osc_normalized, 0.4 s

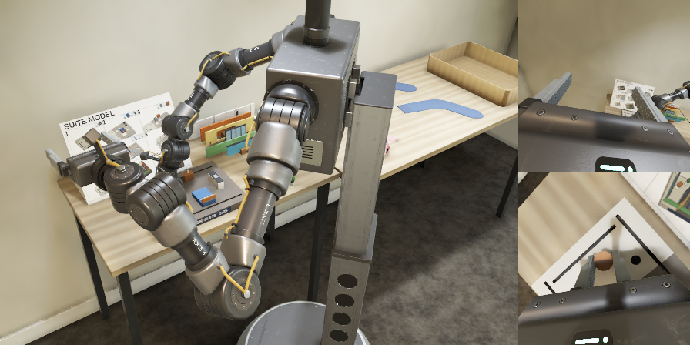R 586 -48 861, 43 14 -89, 33 -94 1, 31. L 465 442 1406, 82 -56 -7, -57 -82 -6, 110. Base. Camera -134 1226 2022, 21 -77 -60, -97 -26 1

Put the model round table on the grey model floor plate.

[-0.001, 0.002, -0.038, 0.000, 0.000, 0.000, 1.00, 0.000, 0.000, 0.000, 0.000, 0.000, 0.000, -1.00, 0.000, 0.000, 0.000]
